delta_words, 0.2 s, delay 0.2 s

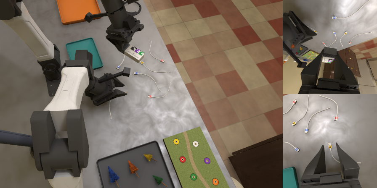R -23 688 358, 53 84 13, 28 -3 -96, 37. L -30 568 473, 36 89 -26, 59 0 81, 36. Camera 733, 6 89 44, 100 -7 0

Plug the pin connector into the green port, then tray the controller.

R left 1 down 22 ccw 2 L right 0 tipaway 0 close 10
